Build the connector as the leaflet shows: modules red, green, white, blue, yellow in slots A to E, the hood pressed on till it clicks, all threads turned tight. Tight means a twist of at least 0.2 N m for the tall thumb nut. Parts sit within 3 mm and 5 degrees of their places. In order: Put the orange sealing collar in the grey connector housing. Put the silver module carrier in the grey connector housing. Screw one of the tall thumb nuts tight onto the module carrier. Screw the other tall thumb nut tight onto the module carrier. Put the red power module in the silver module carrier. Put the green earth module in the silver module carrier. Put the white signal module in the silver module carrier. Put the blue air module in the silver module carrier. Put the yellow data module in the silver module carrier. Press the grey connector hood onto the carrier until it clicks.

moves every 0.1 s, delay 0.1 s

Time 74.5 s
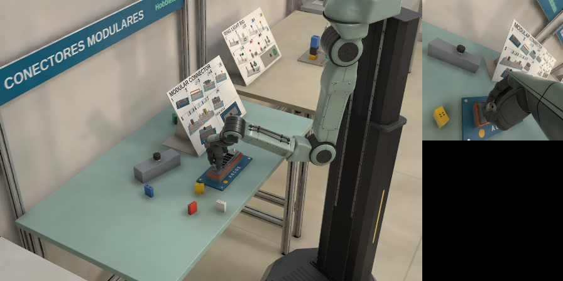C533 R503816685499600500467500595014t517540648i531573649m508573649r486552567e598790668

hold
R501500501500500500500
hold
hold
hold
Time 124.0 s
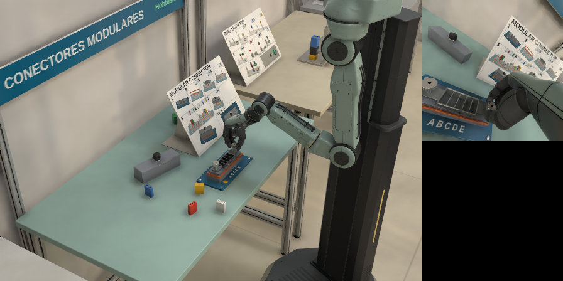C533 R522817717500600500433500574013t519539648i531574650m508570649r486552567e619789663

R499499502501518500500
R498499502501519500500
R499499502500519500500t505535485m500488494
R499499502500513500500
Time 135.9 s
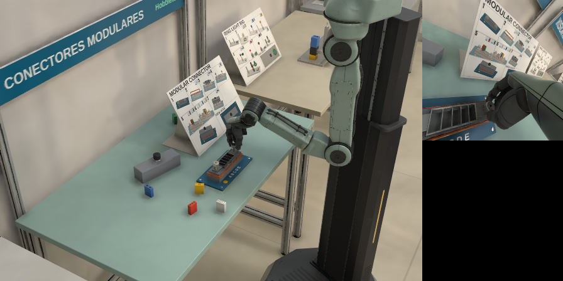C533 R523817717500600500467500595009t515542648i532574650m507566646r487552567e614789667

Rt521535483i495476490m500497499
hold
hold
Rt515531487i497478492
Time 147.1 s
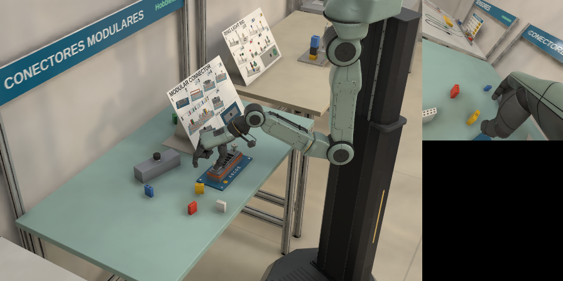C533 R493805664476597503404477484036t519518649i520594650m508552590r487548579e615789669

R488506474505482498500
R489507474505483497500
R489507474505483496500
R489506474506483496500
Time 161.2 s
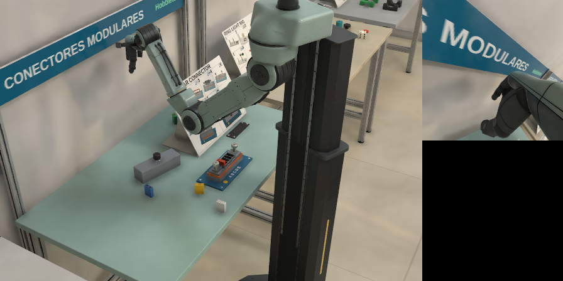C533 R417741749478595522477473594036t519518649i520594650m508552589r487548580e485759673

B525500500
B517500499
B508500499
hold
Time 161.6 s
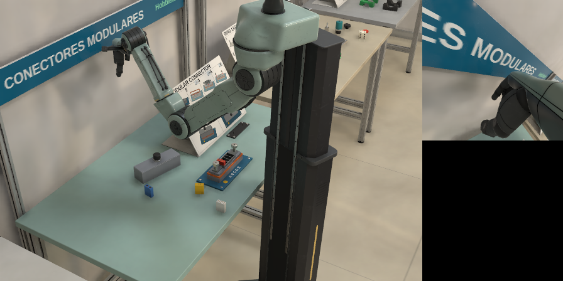C533 R407741743478595522477473594036t519518649i520594650m508552589r487548580e476759666

hold
hold
R499504499e500504500
R499509499e500509500
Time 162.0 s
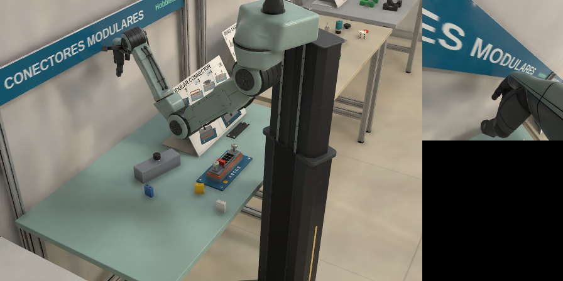C533 R408740743478595522477473594036t519518649i520594650m508552589r487548580e475759666

R500514499e500514500
R501518500e500518500
R500523500e501522499
R500526500e502523498
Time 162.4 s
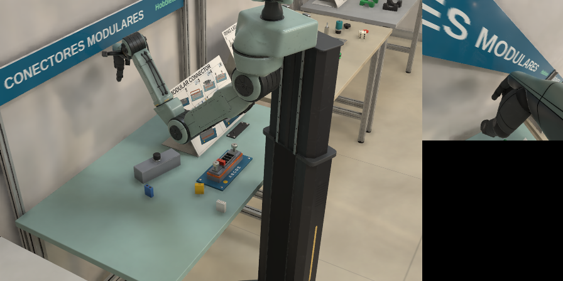C533 R407747743478595522477473594036t519518649i520594650m508552589r487548580e476765666

R500523500e501521499
R500520500e500520500
R500519500e499520500
R500520500e500520500
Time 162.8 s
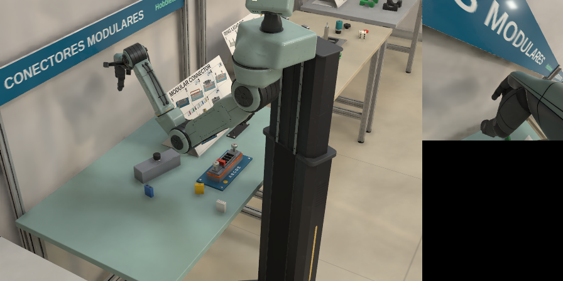C533 R407757743478595522477473594036t519518649i520594650m508552589r487548580e476774666

R500519500e500519500
R500518499e500519500
R500519499e500520500
R500520500e500520500
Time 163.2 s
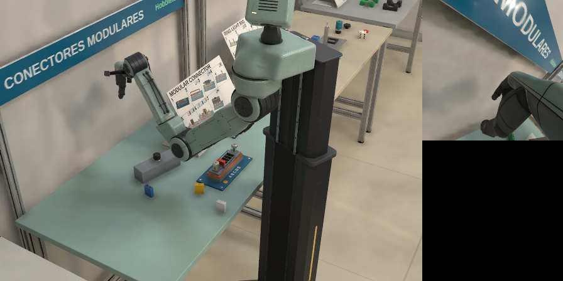C533 R407766743478595522477473594036t519518649i520594650m508552589r487548580e476783666

R500519500e500519500
R501519500e500519500
R501519500e500520500
R500520500e500520500
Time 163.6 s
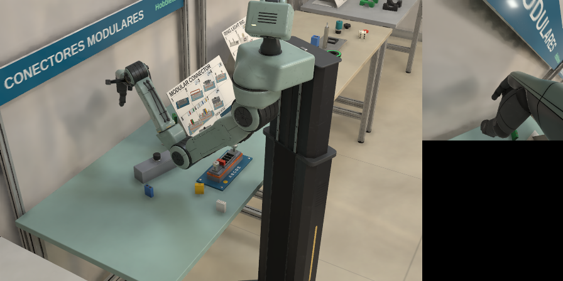C533 R407774743478595522477473594036t519518649i520594650m508552589r487548580e476792666

R500518500e499519500
R500519500e499520500
R500521500e500521500
R500520500e500520500
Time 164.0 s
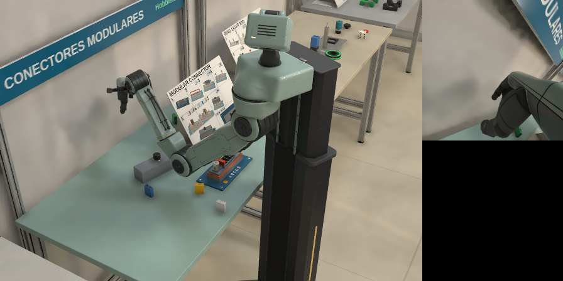C533 R407783743478595522477473594036t519518649i520594650m508552589r487548580e476801666

R500515499e498517501
R500510499e497513502
R500504500
hold
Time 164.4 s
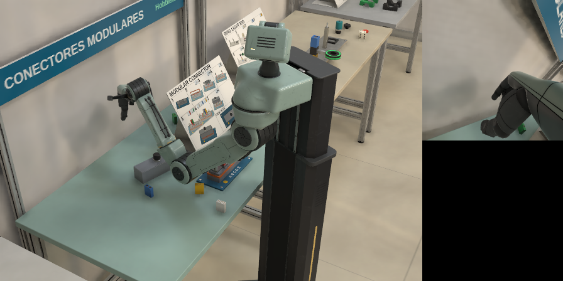C533 R407790743478595522477473594036t519518649i520594650m508552589r487548580e475808666

hold
hold
hold
R504504512500502500500
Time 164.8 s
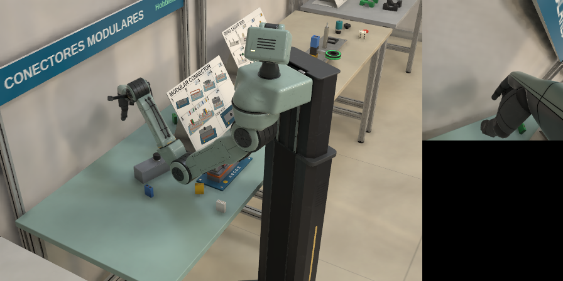C533 R407790743478595522477473594036t519518649i520594650m508552589r487548580e475808666

R509508525501505500500
R514512536501507499500
R517515543501508498500
R520517544502508497500
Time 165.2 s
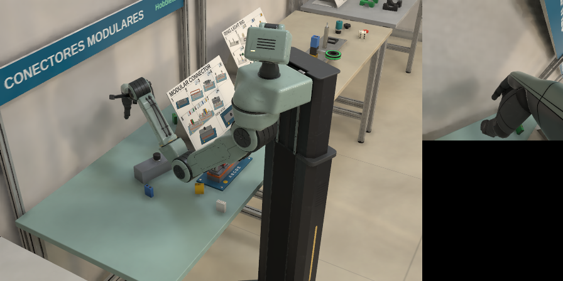C533 R411793753480595524483473595036t519518649i520594650m508552589r487548580e477808669

R523519542503507495500
R525520539503507493500
R527520537503506491500
R530520533503505487500
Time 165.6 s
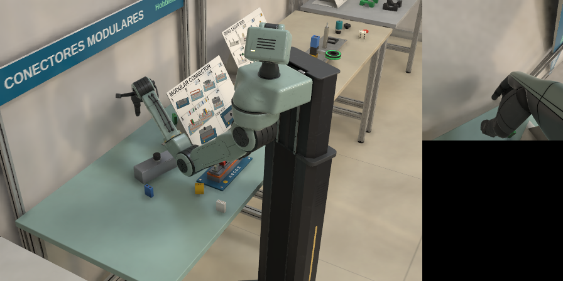C533 R421802772490596528492471595036t519518649i520594650m508552589r487548580e481806675

R532519529503504484500
R531516523503502482500
R530513517502501481500
R527510513500499482500
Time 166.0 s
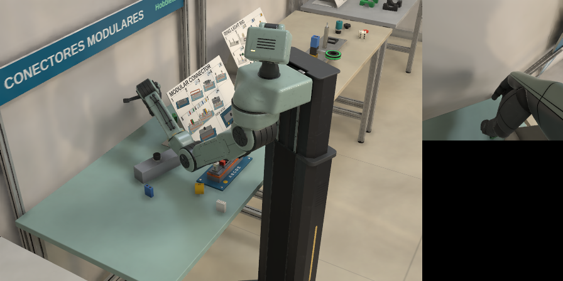C533 R435810785514594531490470595036t519518649i520594650m508552589r487548580e483804679

R524508512499498482500
R521506510498498482500
R518504508497497482500
R515501506496496483500
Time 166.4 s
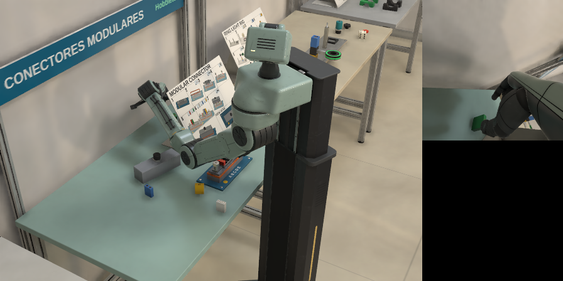C533 R447813791538587530480476595036t519518649i520594650m508552589r487548580e484802682

R512499504495496484500
R510499503494496484500
R509501503493496485500
R507504503494497489500
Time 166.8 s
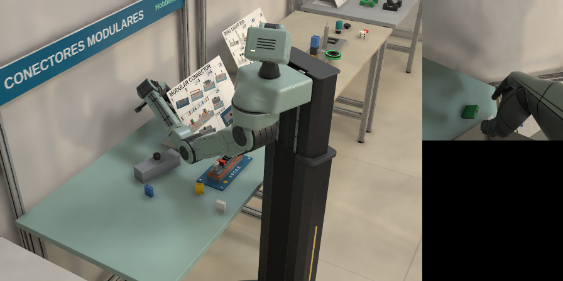C533 R454813793558577527470490595036t519518649i520594650m508552589r487548580e482798685

R506507502496498492500
R503505501
R500502500500499499500
R500500499
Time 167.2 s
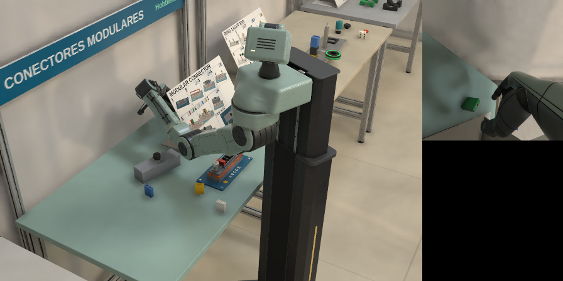C533 R457815794567571524466500594036t519518649i520594650m508552589r487548580e481796686

hold
R500501500t500502500i500498500
R500508500t500505500i500495500
R500516500t500505500i500494500
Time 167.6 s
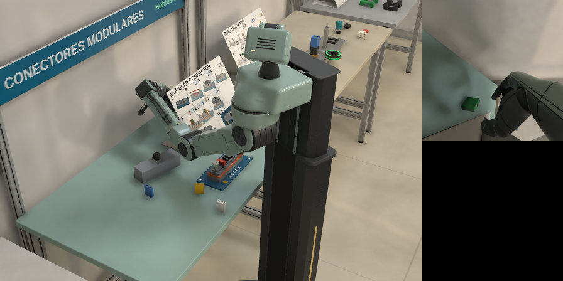C533 R457816793566570525465500594036t519518649i520594650m508552589r487548580e482796686

R500520500t500505500i500494500
R500520500t500504500i500494500
R500516499t500504500i500494500
R500511499t500504500i500493500
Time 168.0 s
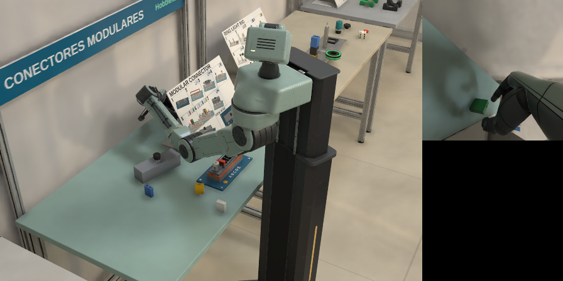C533 R457823794567570525465500594026t520524649i520587650m508552589r487548580e482798685

R500506500t500504500i501493500
Rt500505500i501493500
Rt500505500i501493500
Rt500502499i500496499
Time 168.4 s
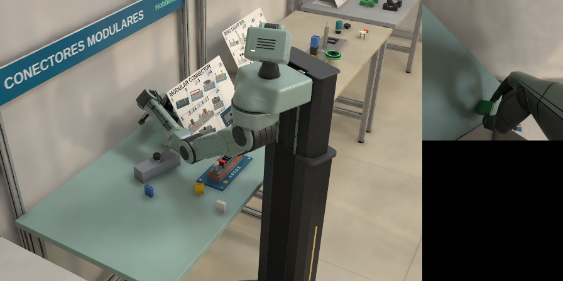C533 R457827794567570525465500594018t520528649i521579651m508552589r487548580e483799684

Rt500506499i501493498m500500498r500500498
Rt500510498i501490497m500500496r500500496
Rt501512497
Rt501513497i501489497m500500496r500500496
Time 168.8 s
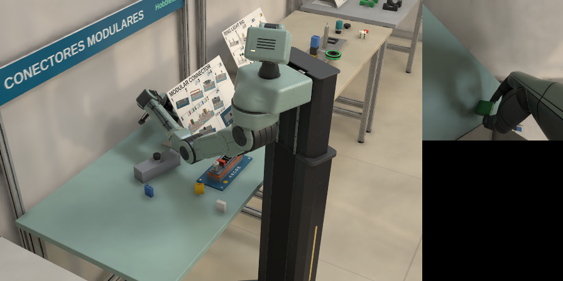C533 R457827794566570525465500594017t519529649i521577650m508553587r487548578e483799684

Rm500500496r500500497
Rt501511498m500500496r500500497
R499497499m500500496r500501497
R496486497499500502500
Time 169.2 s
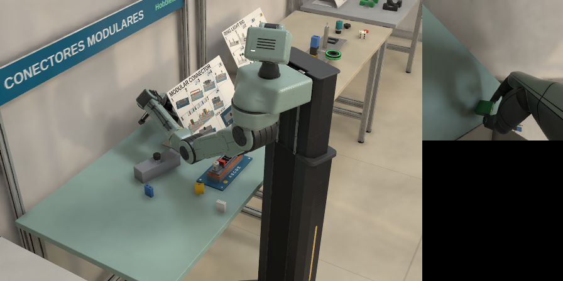C533 R457827794566570525465500594016t519529649i520577650m508553582r487548573e483799684

R492476493499499504500m500500496r500501497
R482475484498496509500
R473481475497494514500m500501497r500501497
R469488471497494517500
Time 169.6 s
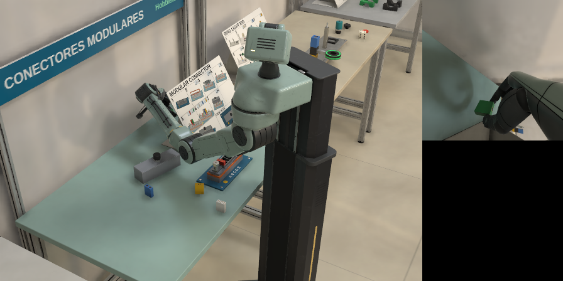C533 R452819790560576525463499593016t519529649i520577650m508553578r487549570e482799684

R468495470497493517500
R468494467496492516500r500502499
R469490464495491515500
R470484462495490514500
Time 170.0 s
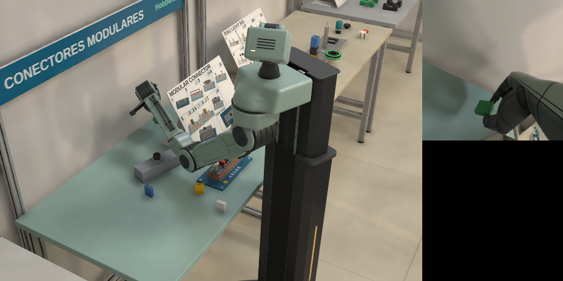C533 R437815776537589527453492588017t519529649i520577650m508554576r487551568e483805678

R473481461495489512500
R474477460495488511500
R476475460495488510500
R478473461495488509500
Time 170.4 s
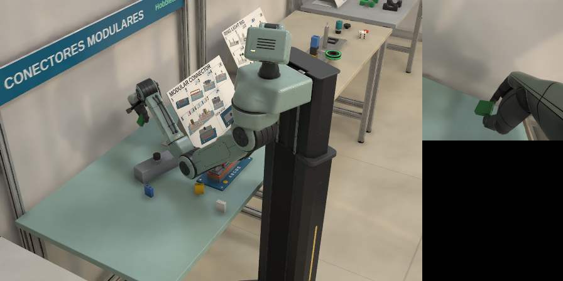C533 R424807759514595526441487580017t519529649i520577650m508554576r487552567e482809673

R479473460495488508500
R480472460495488507500
R480472459496487506500
R481473459497487506500
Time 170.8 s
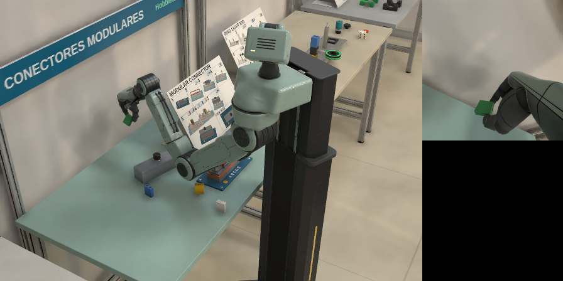C533 R414795741498598521429484569017t519529649i520577650m508554576r487552567e479808672

R482474458498488506500
R482474457498488506500
R482474457498488506500
R482474457499488505500
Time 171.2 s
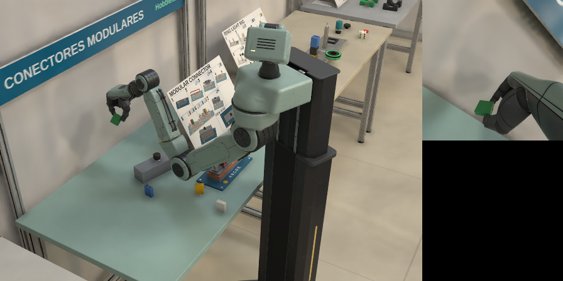C533 R405783723486597518419478554017t519529649i520577650m508554576r487552567e475806669

R483475457499488505500
R483475456500488505500
R483474456500488505500
R484475456500488505500
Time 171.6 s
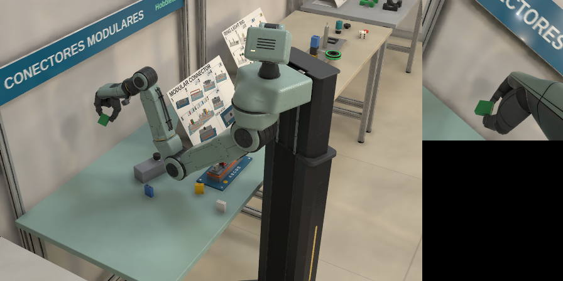C533 R397772703475596515413471539017t519529649i520577650m508554576r487552567e469803666

R484476456501488505500
R484475456502488505500
R485477458502489505500
R488482467501491504500
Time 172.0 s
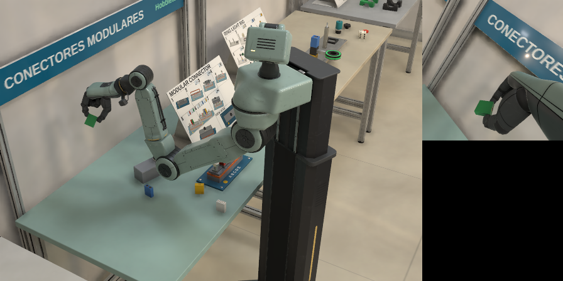C533 R390761683466593512409464522017t519529649i520577650m508554576r487552567e462799661

R492487477500493503500
R496493489
hold
hold
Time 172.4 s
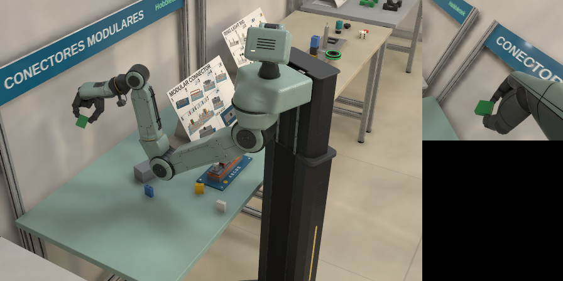C533 R386755673461591509409460512017t519529649i520577650m508554576r487552567e458797657

hold
R500500499 B500500499
B498500496
B495500491
B492500486
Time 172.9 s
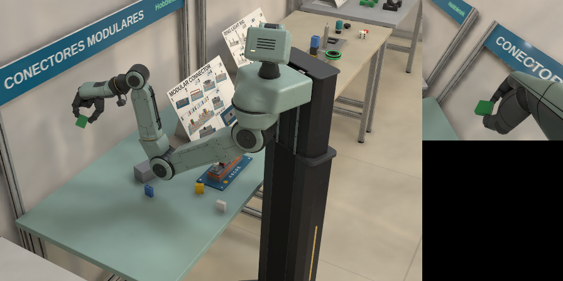C533 R386755673461591509409460513017t519529649i520577650m508554576r487552567e458797658

B489500481
B486500476
R501499501 B484500471
B482501467
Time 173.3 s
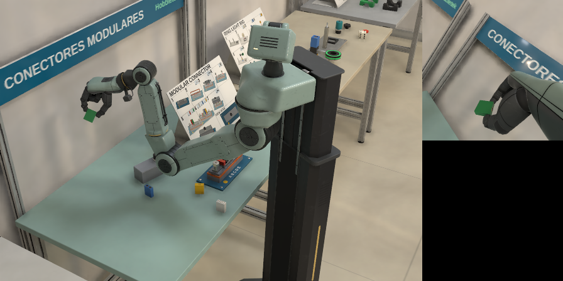C533 R392755685461592511410460518017t519529649i520577650m508554576r487552567e464797665

B479501463
R501500501t502512498 B476501460
B474501457
B472501453
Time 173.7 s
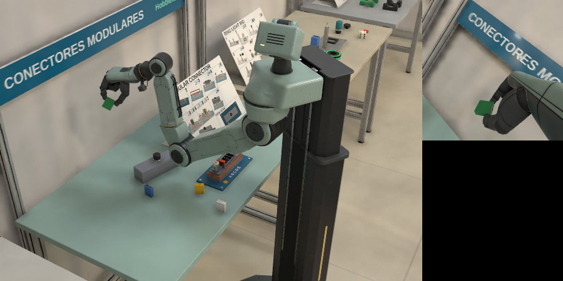C533 R407755707463592516413460528017t520529649i520577650m508554576r487552567e476797680

B470501449
B469502445
R501499500 B467502442
B465502441
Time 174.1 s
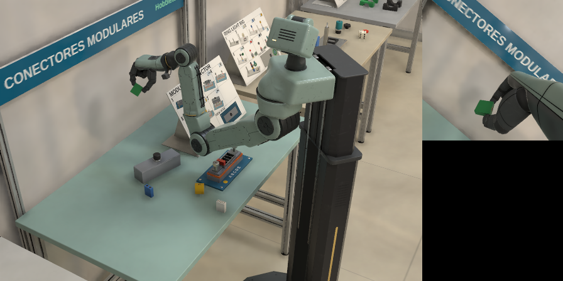C533 R433755735466592521418460541017t520529649i520577650m508554576r487552567e496797697

B464502439
B463502436
B461503434
R501500500 B461503433
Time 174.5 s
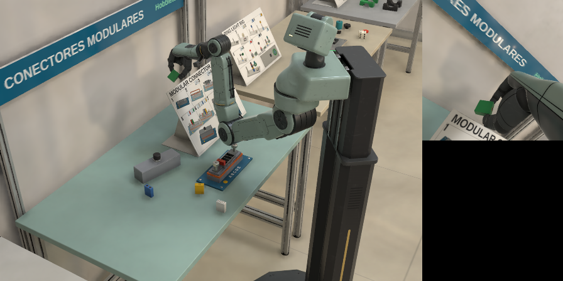C533 R469755763470592527428460556017t520529649i520577650m508554576r487552567e524797713

R502499500 B460503433
B460503433
B460503432
B460503432
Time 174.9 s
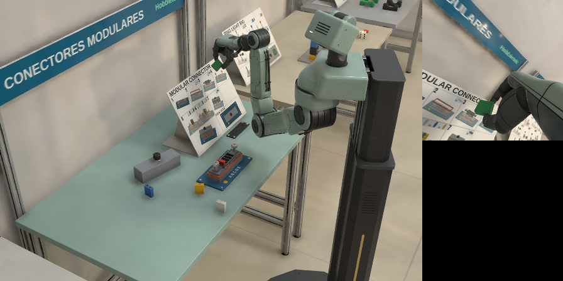C533 R514755785477592533441460570017t520529649i520577650m508554576r487552567e558796725

B459503432
B460503432
B461503433
B461503434
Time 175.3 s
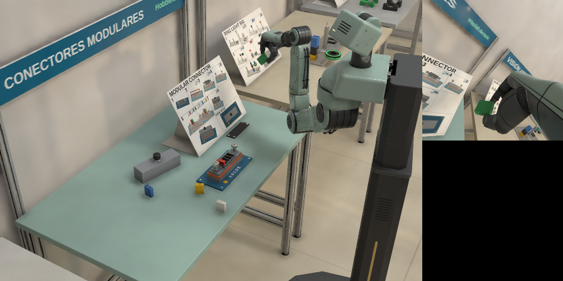C533 R564755797484592537458460581017t520529649i520577650m508554576r487552567e594796729

B462503436
B464503438
B465502441
B466502444
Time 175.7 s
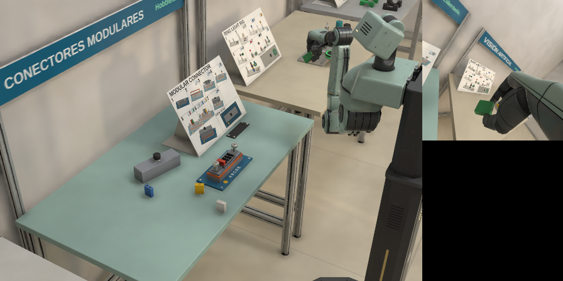C533 R613755798492591540475460588017t520529649i520577650m508554576r487552567e628796726

B468502445
B469502447
R499500500500500499500 B471502451
B473502454
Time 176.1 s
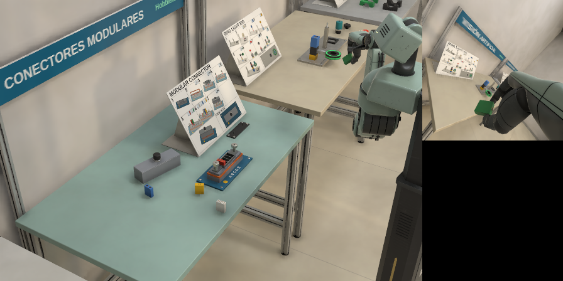C533 R654755792499591540491460591017t520529649i520577650m508554576r487552567e656796718

B476502459
B478502464
B480501468
B483501472
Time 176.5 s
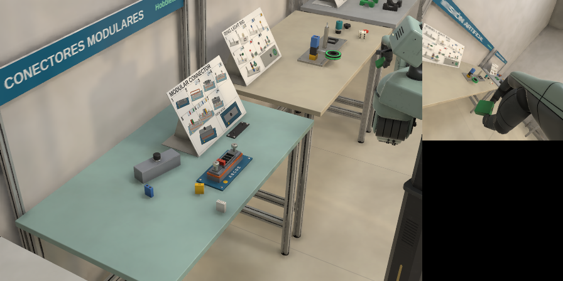C533 R684755782505592540503460592017t520529649i520577650m508554576r487552567e676796708

R498500500 B486501476
B488501479
B490501483
B493501488
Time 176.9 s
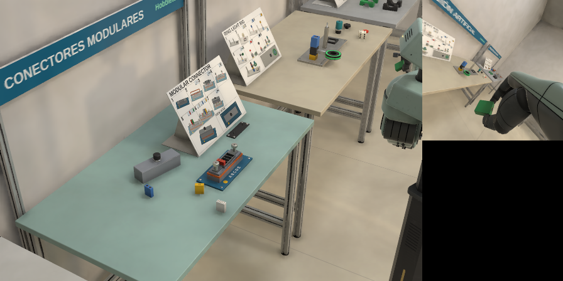C533 R701755774508591539510460591017t520529649i520577650m508554576r487552567e688797701

R499499500 B496501492
hold
hold
hold
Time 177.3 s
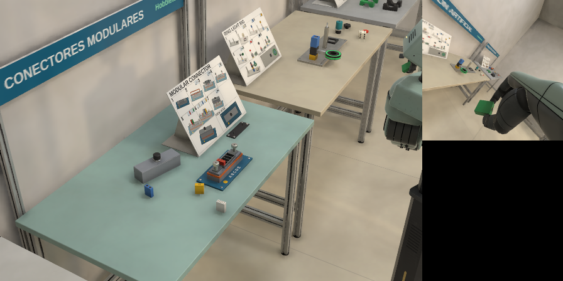C533 R706755771509591539512460591017t520529649i520577650m508554576r487552567e691796699

hold
hold
hold
hold
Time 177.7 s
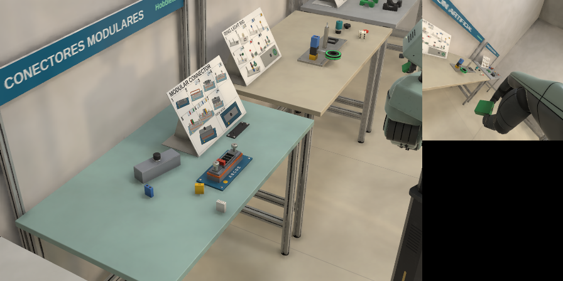C533 R706755771510592539512460591017t520529649i520577650m508554576r487552567e691796699

R498501500 B500500500
R488505498500498500500
R475511496500495500500
R463517494500493500500
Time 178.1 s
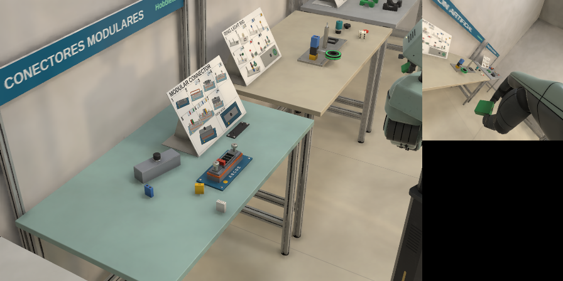C533 R704755771509591539511460591017t520529649i520577650m508554576r487552567e690797699

R456521493500491500500
R453523493500491500500
R453522493500491500500
R452521492500491500500
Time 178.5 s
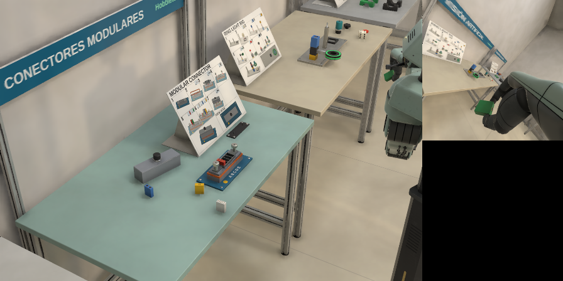C533 R685764768505591541500459591017t520529649i520577650m508554576r487552567e680807695

R452520490500491500500
R452518489500491500500
R452517488499490500500
R452516487498490500500
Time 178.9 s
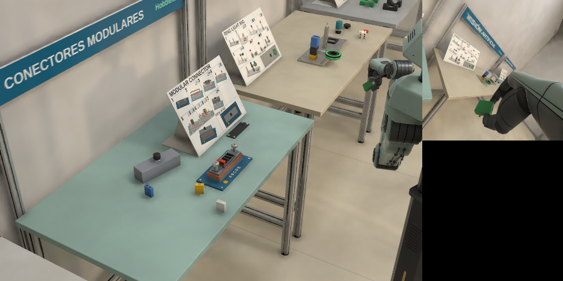C533 R664773764500591542487459590017t520529649i520577650m508554576r487552567e667815689

R452516486498491500500
R452514484498491500500t500512498
R452513483498491500500
R452512483498491500500
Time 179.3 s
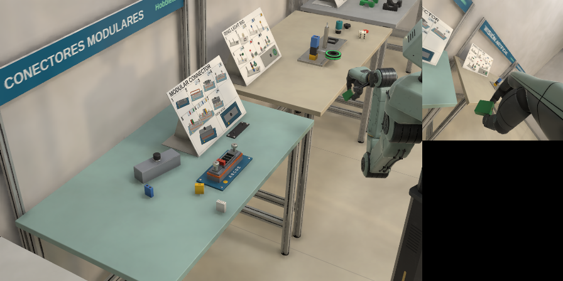C533 R642780757495592539474461588017t520529649i520577650m508554576r487552567e656821684

R452511483498491500500
R452510482498492499500
R452510481498492499500
R452510479499492499500
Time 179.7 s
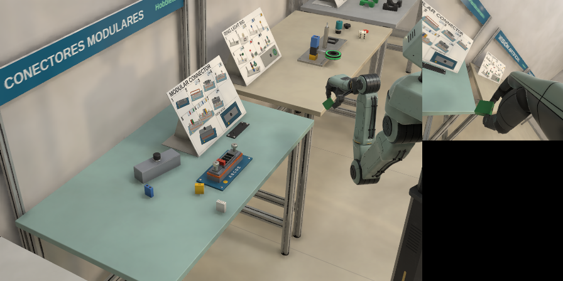C533 R621785749492593536463464585017t519529649i520577650m508554576r487552567e645824679

R452509479499492498500
R452508479499492498500
R452507478499492497500
R453507477499492497500
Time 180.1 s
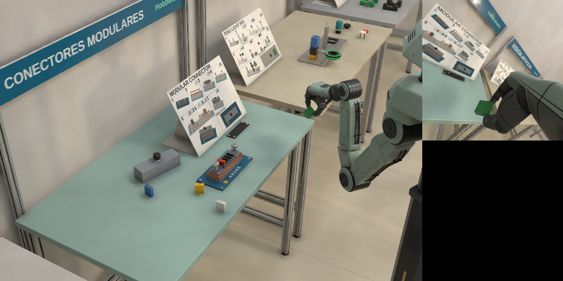C533 R599789740491594533451467581017t519529649i520577650m508554576r487552567e634826672

R453506477499492497500
R453506477500493496500
R452505476500493496500
R452505476501493495500
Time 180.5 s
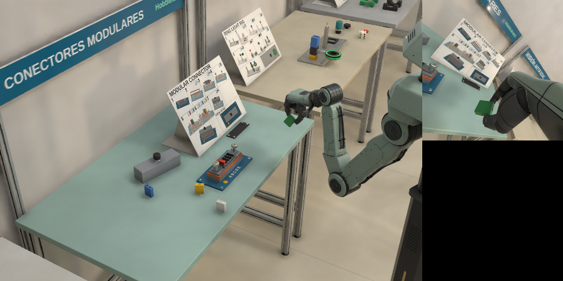C533 R578793730493595531441471575017t519529649i520577650m508554576r487552567e623826666

R452505476502494494500
R452505476503494493500
R451505476504493491500
R451505476506494490500
